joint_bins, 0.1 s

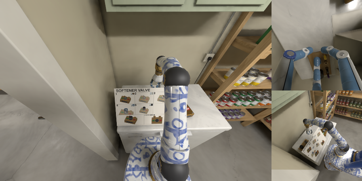R joints 3 38 -3 75 2 69 -144, 601 -46 142, -2 0 -100, -75 67 1, 25, tips 0 -20 146, 18 11 147, -17 10 146. Torso joints 526. Base. Camera 21 149 703, 70 -2 -71, -3 -100 0

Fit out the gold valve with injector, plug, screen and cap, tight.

121 127 132 130 125 127 128 45 128 128 128 128 128 128 128 128 128 128 128 128 128
